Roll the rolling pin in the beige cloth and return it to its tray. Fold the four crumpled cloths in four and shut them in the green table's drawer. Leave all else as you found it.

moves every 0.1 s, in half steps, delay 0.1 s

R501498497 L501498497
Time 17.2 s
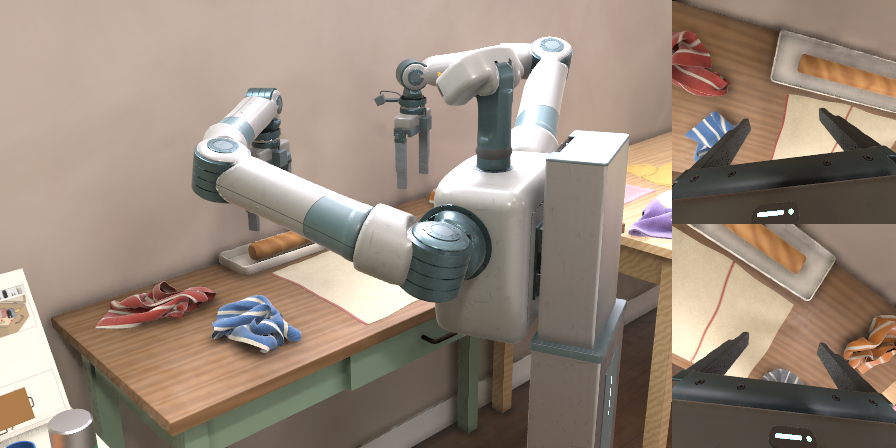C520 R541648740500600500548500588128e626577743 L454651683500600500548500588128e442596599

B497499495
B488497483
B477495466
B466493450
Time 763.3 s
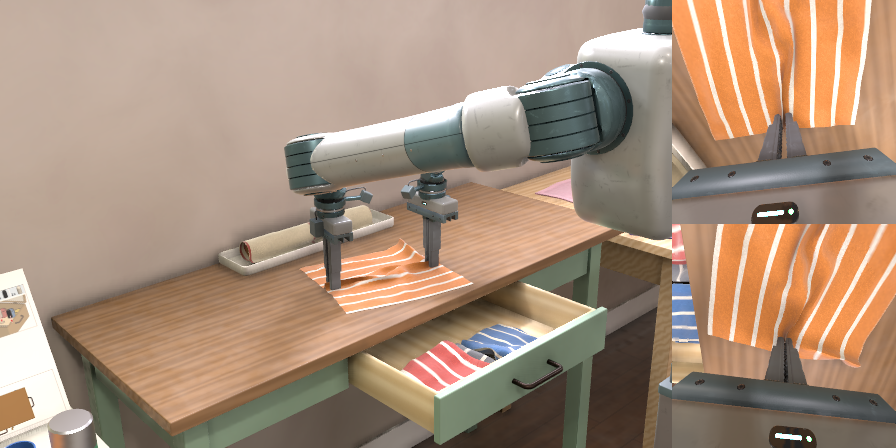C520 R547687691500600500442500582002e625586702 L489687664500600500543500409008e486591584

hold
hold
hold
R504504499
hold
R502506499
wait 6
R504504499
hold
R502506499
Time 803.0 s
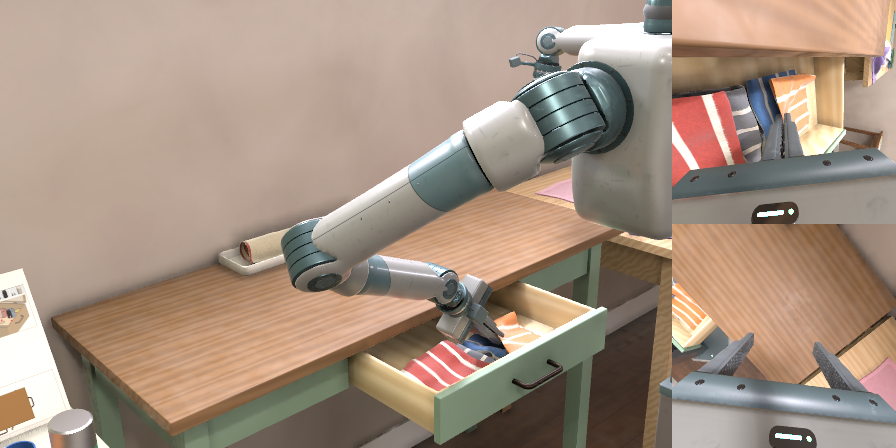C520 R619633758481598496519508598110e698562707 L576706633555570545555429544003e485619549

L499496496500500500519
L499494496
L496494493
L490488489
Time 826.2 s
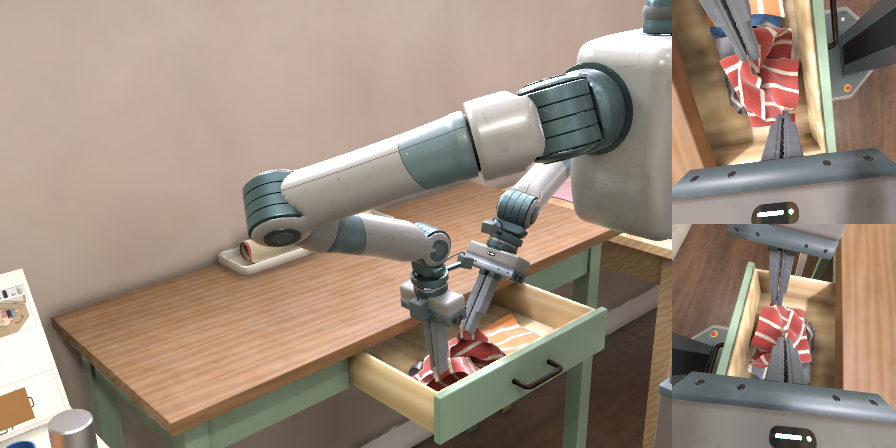C520 R556689613458584466436499577002e639611697 L539697590510599505561497421002e472596541

R511454501514492485500 L478422497498508494500
R507450502514486485500 L476422497496514493500
R502444499514480485500 L474420498494520494500
R498438501514476485500e421400503 L472418497492522494500
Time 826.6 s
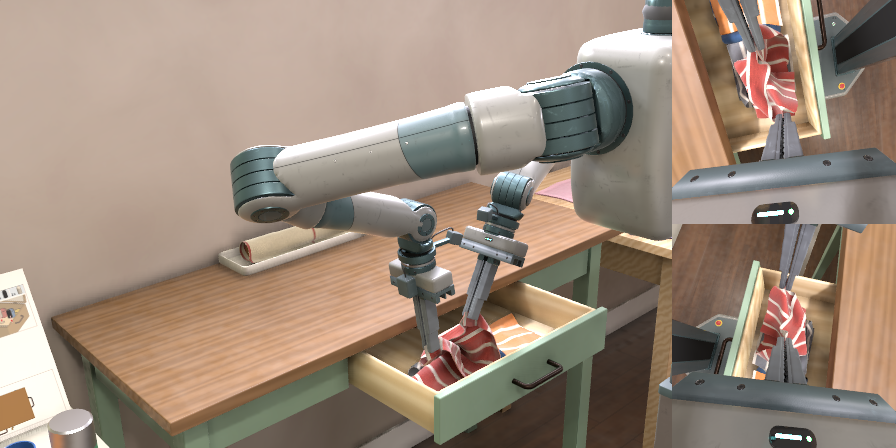C520 R557682613466589471432498574002e631602698 L535685589514599503557494418002e468584537

R495430497514474485500 L470416497491524497500
R493424498514474485500 L468416498491526497500
R491420499513472483500 L466414499491526497500
R488418502513472483500 L466414500490526495500
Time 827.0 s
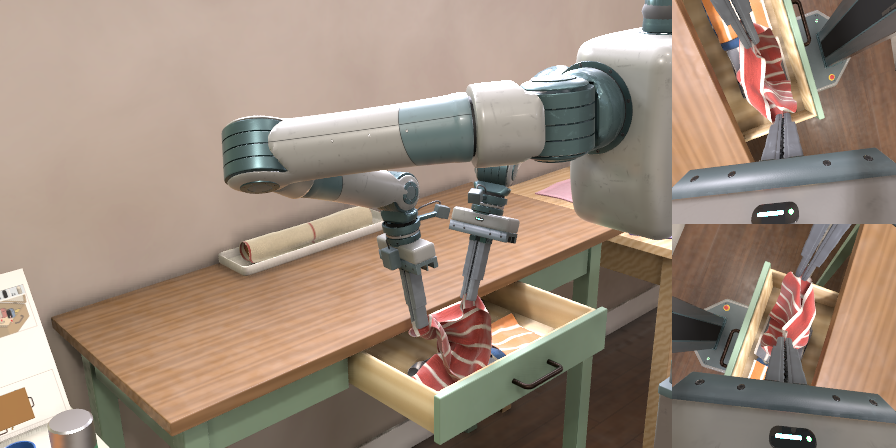C520 R556671613478594474423499563002e618587698 L529672589517599497545489411002e466572535

R488418502514472485500 L466414500490526495500
R489416504512472486500 L468414500492528496500
R491416505511472488500 L470412497495530497500e500440487
R489412506511470490500 L472410497497532499500e502442487
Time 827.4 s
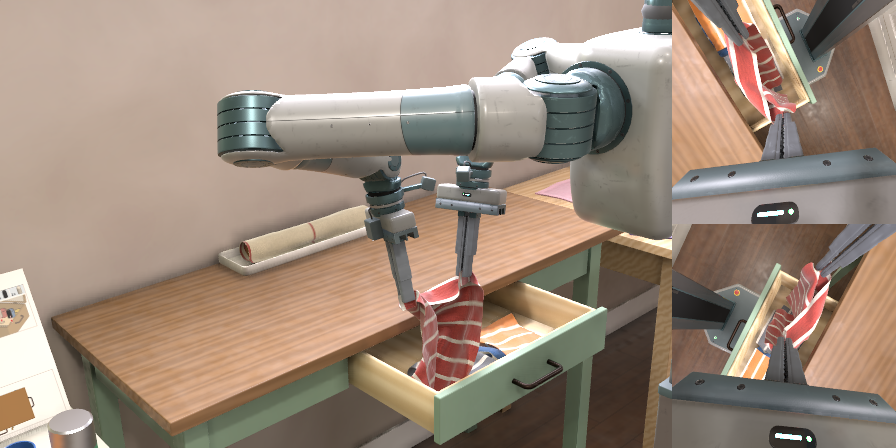C520 R554658614489597479414502551002e608570695 L524658589518598490531484406002e466562532

R489410506510468492500 L473408496500532500500e502440480
R489412506510468492500 L475412495500530500500
R493436504507476496500 L482436497500522500500
L493464498
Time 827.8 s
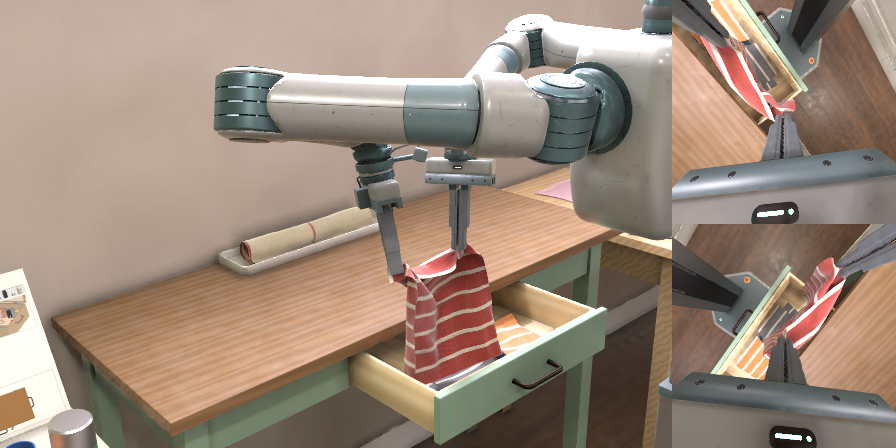C520 R551644615497599483406504535002e603557692 L519644589516598487515484402003e466552529

R501486502
R503496501
hold
L502498499
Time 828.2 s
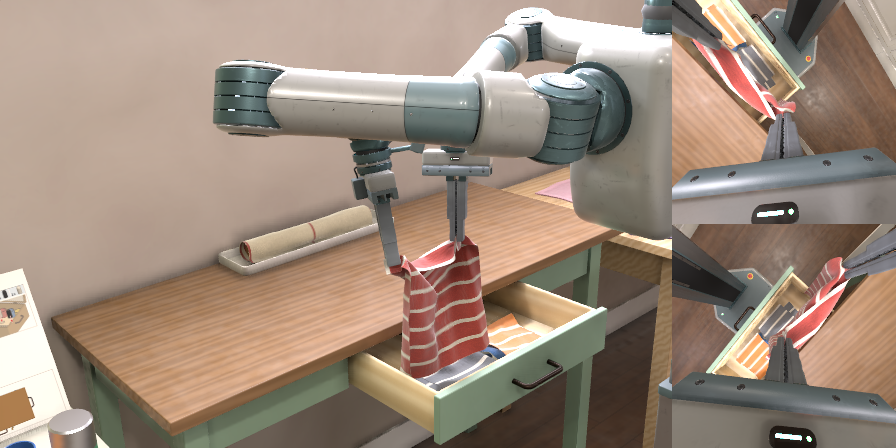C520 R551641615499599484405504532002e602553691 L518641589516598486511484402003e466550528

hold
hold
hold
R499470504503490497500 L494468500502512499500
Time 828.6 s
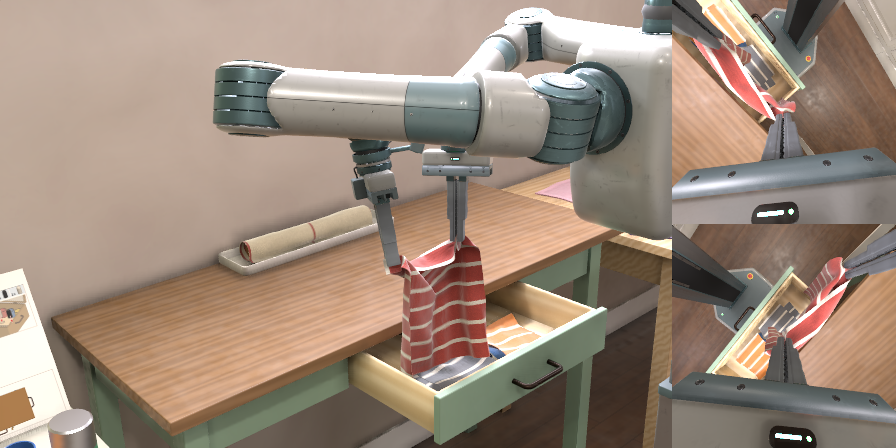C520 R551641615498599484405504532002e602553691 L518641588516598486511484402003e466550528

R495442510506480494500 L485440501502522499500
R487420513510470492500 L478418503502530499500
R485416513510468492500e481438475 L476416504503532501500
R482422516509466495500 L475422508504534501500
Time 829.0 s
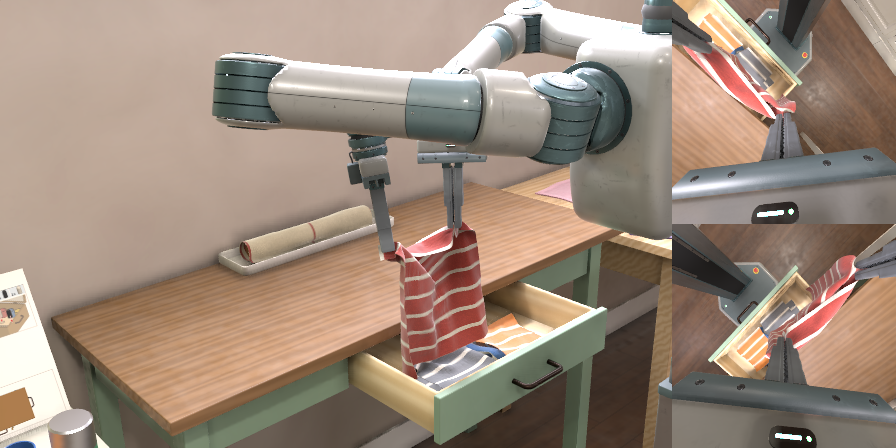C520 R549633616503599488403506522002e600548689 L515633589515598485500485401003e467547526

R482426523508466498500 L474426517507534502500
R485430537507464502500 L477430533508536504500e506464511
R490432554506464504500 L480430549510536505500e509460527
R497432575506462506500 L486430568513538506500
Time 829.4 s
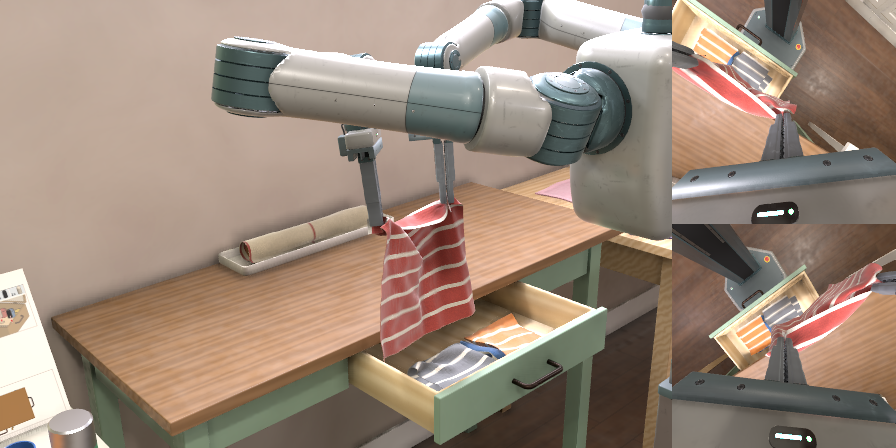C520 R546621620506600493400506503002e599540686 L510621592511598487481489402003e468542525

R503434592506462506500 L493432580513538506500
R505438604504462507500 L495438594515538508500
R506444609504462505500e562486536 L497444600515538508500
R506454614504462505500e564490536 L496454604515538508500
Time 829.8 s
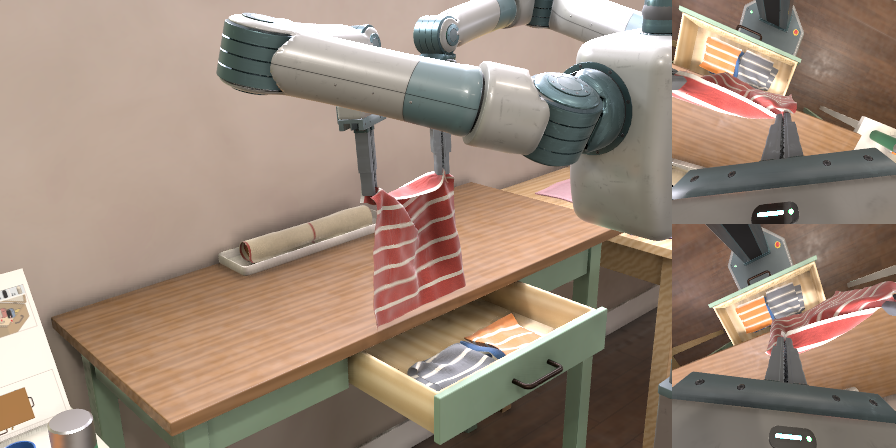C520 R546611635503600496402503482002e607535691 L508611605505600492461494408003e469535533

R506462614506462506500 L496462604515536506500
R503474611506466506500 L494474603515534506500e515488571
R501484607509470508500 L493484599513530506500e514492569
R499492606511474507500 L490492598511526509500e514496569
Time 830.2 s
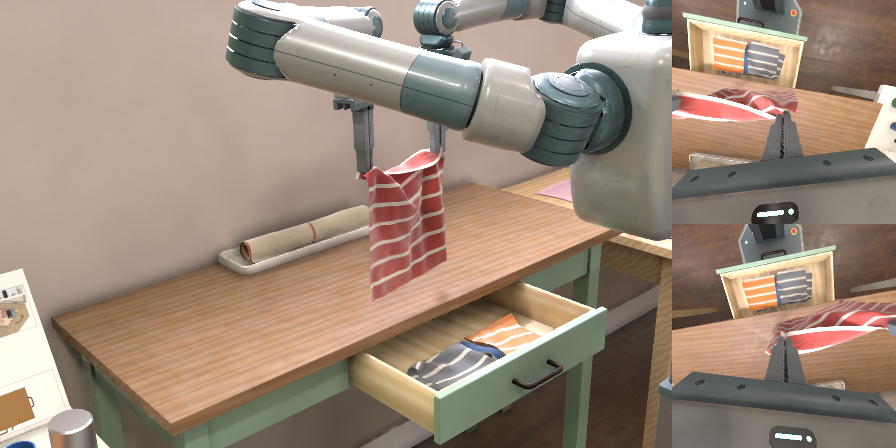C520 R546605653501600499407501463002e617534696 L507605622501600499444499417003e471532544

R496498604511478507500 L490496598511522509500e517498572
R494498605513480506500 L488498599511520509500
R493500606511482507500 L489498601509518510500
R491498606513482506500 L487498603510518511500
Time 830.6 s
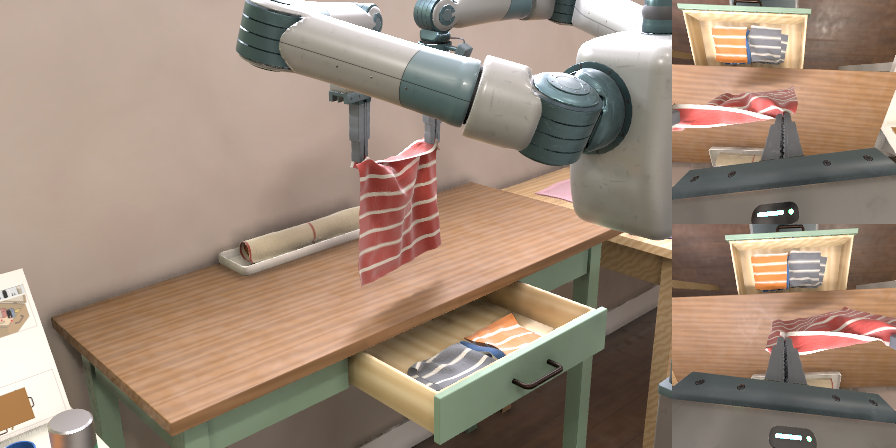C520 R544605670497600505413500451002e624536700 L505605638497600504434501425003e474531555

R491498606511482507500 L486498606510518511500
R489498607511482507500e527510512 L486498606510518511500
R489498607511482507500 L486500604509518510500
R490498592511484507500 L488498590509516508500e527508563
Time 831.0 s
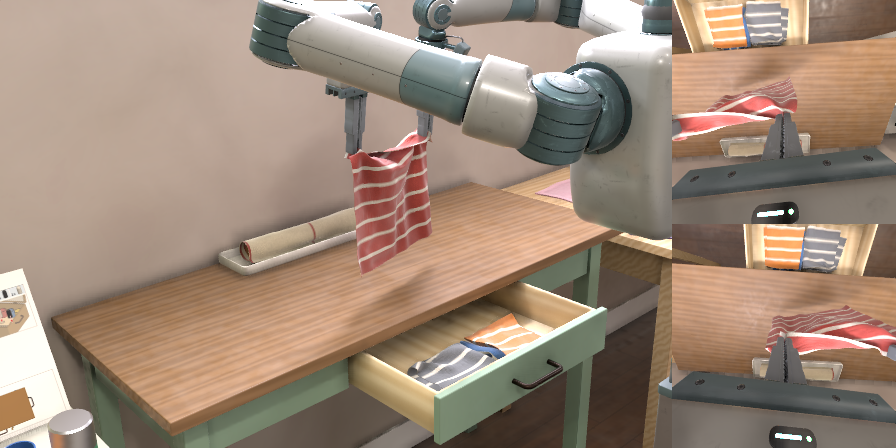C520 R542605687493599509418499443002e629538703 L502605655492599509427500432003e478532567

R492498572510488505500 L490498573508514506500e523506551
R495498544 L495498544
L498498520
hold
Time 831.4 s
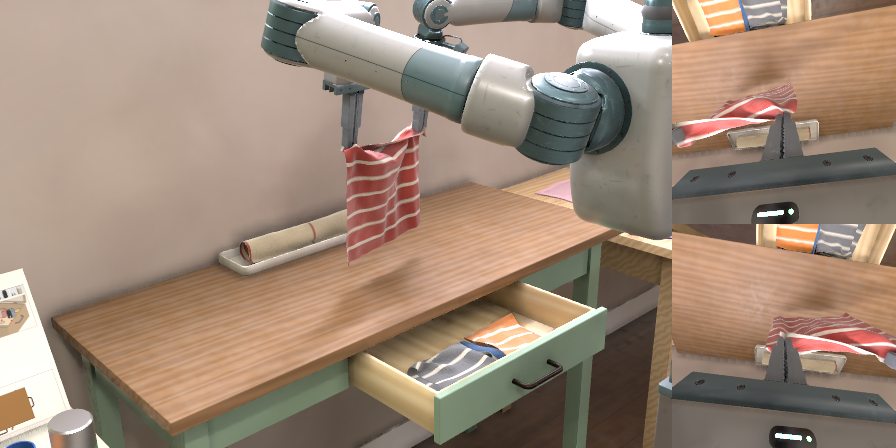C520 R541605699490599513422500438002e632539704 L500605666490599513422500437003e481533576

hold
R501498497500498500500 L501498497
hold
hold
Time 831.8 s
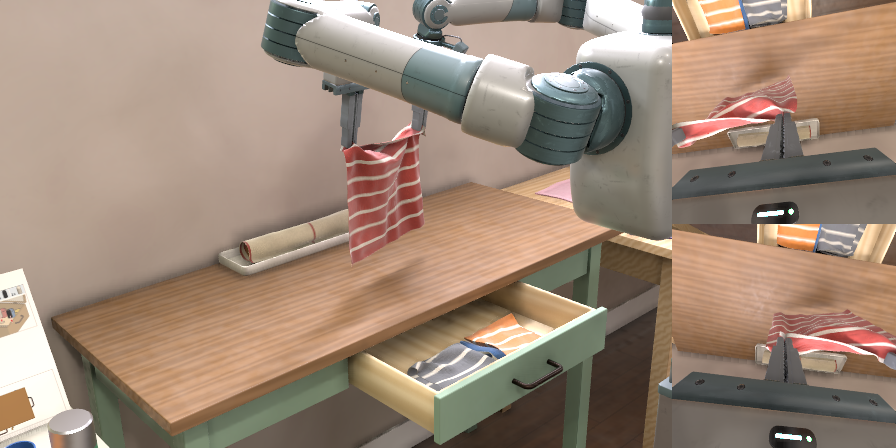C520 R540605699490599514422500437002e632539704 L500605667490598514422501437003e481533576

hold
hold
hold
R501496496 L501498496
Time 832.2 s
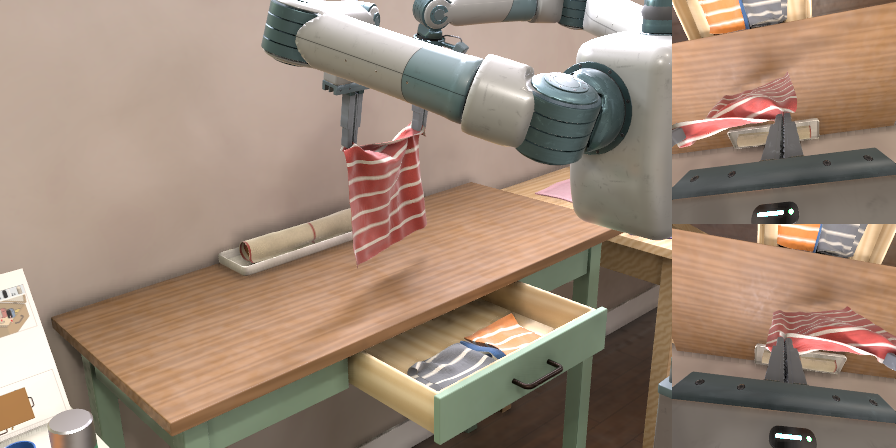C520 R541605700489599513422500437002e632539704 L500605667490599514422501437003e481533576

L500498494
hold
hold
R503498497
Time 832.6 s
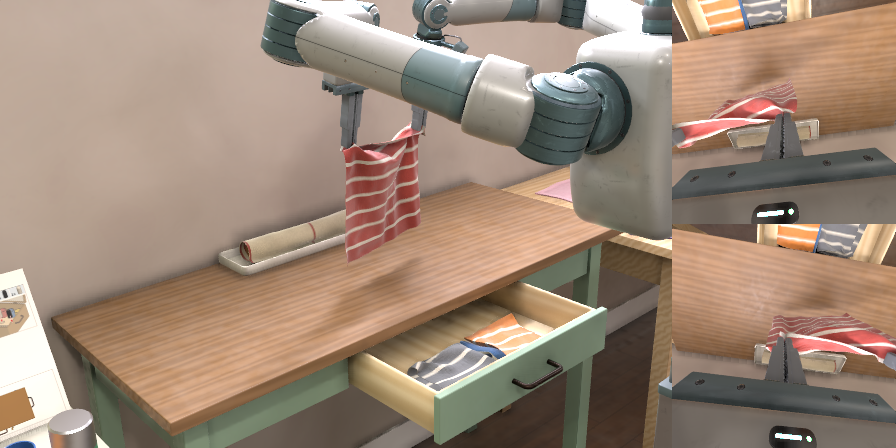C520 R540605699489599513422500437002e632539704 L500605666490598514422501437003e481533576

hold
hold
hold
R501498497
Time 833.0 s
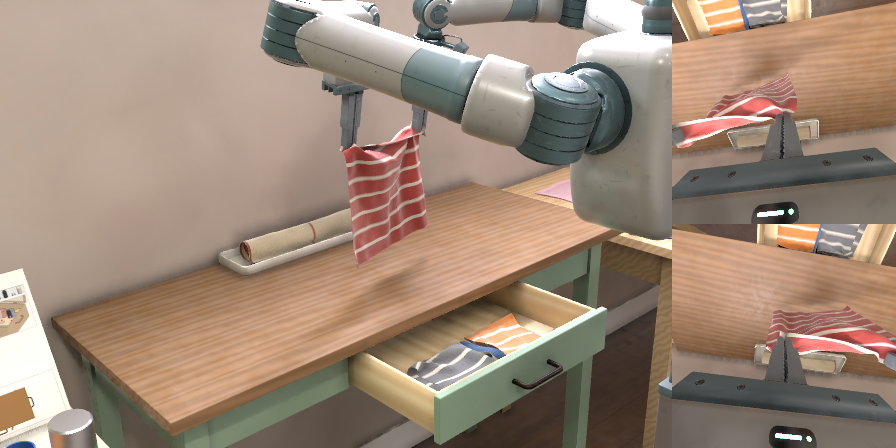C520 R541605699489599513422500437002e632539704 L500605666490599514422501437003e481533576

hold
hold
hold
hold
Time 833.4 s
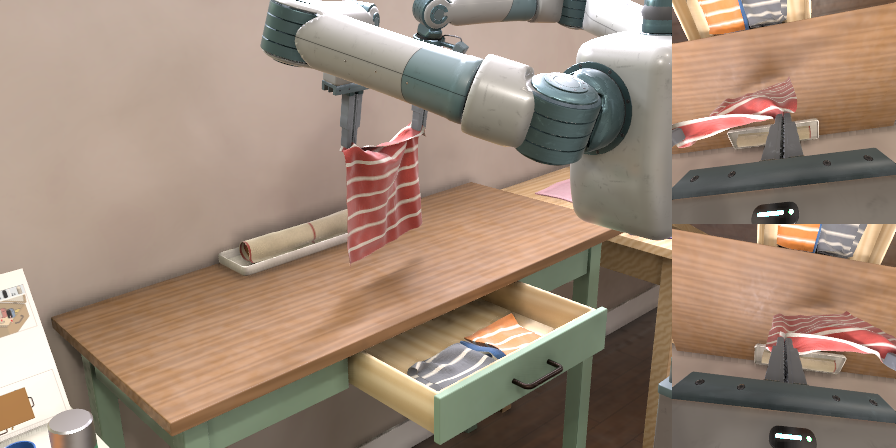C520 R540605699489599513422500437002e632539704 L500605666490599514422501437003e481533576

hold
hold
hold
hold
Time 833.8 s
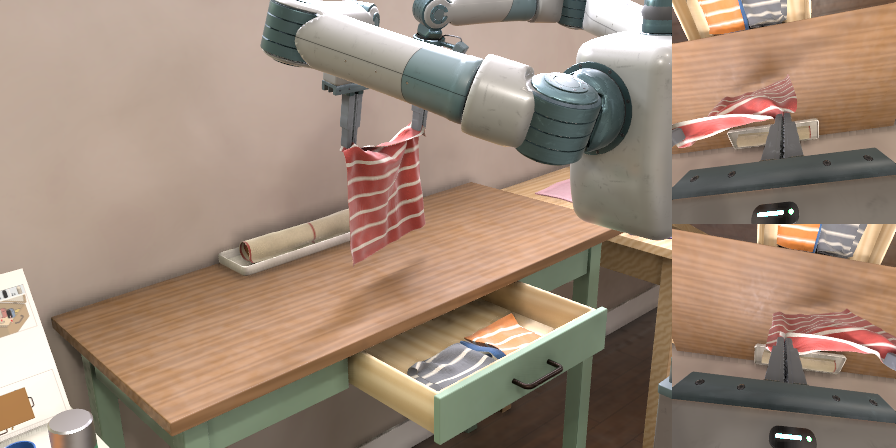C520 R540605699489599513422500437002e632539704 L500605666490599514422501437003e481533576

hold
hold
hold
hold
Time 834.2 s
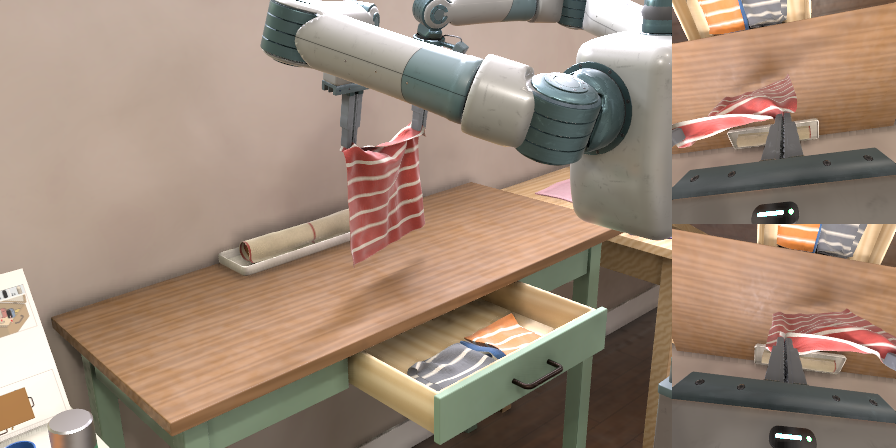C520 R540605699489599513422500437002e632539704 L500605666490599514422501437003e481533576

hold
hold
hold
R515498482 L515498482
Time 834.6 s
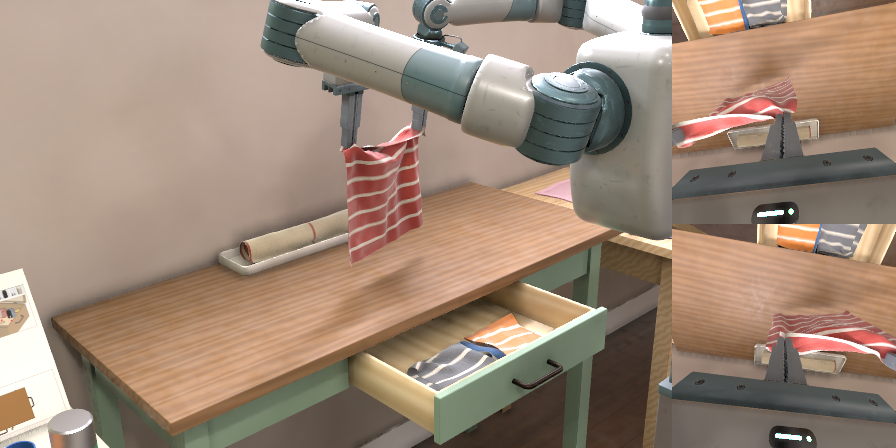C520 R540605699489599513422500437002e632539704 L500605666490599514422501437003e481533576

R530500463497500499500 L532498462497500499500
R551502437494500496500 L555500436494500496500
R567504417492500494500e528498508 L571502416492500494500e489492474
R576506406489500493500e530496507 L578506405489500493500e489492472
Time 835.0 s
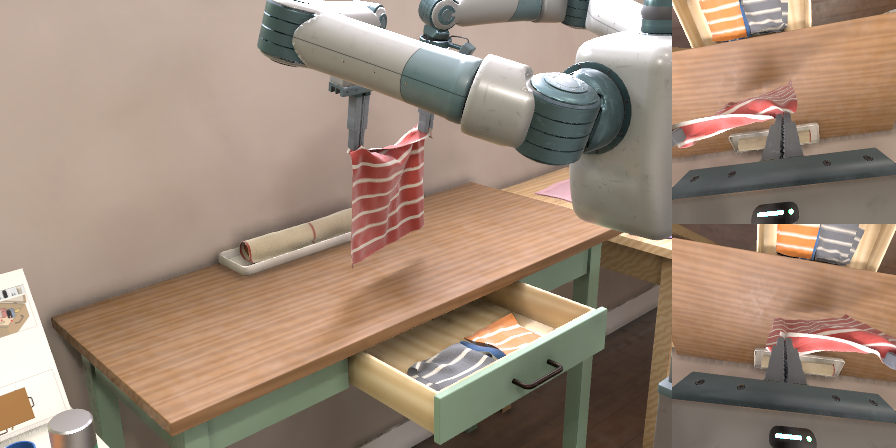C520 R545605693490599512422500437002e634539705 L505605660490599512422500437003e480532573

R578508403489500493500 L578508403489500493500e492490475
R577512401489500491500 L574512406489500491500
R578516403489500491500 L571516409489500491500
R581520400489500491500 L572520411489500491500
